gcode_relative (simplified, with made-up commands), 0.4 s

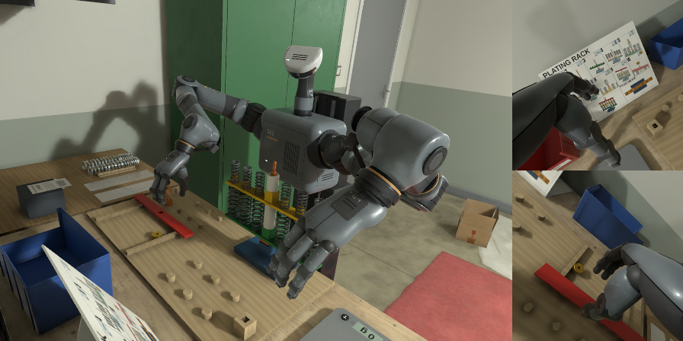R 517 -55 1016, 0 -1 -100, 98 18 0, 56, tips 17 10 124, 27 83 125, 6 83 125, -13 40 67. L 560 532 1174, 0 -26 -97, -100 1 0, 96, tips 17 13 122, 29 -106 123, 6 -107 125, -18 -107 121. Camera 898 808 1486, -59 -72 -38, -79 61 6

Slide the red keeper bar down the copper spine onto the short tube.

T1 G91 G1 X13.4 Y-56.2 Z-44.3 A0.1 B0.1 C-3.8 S56.2
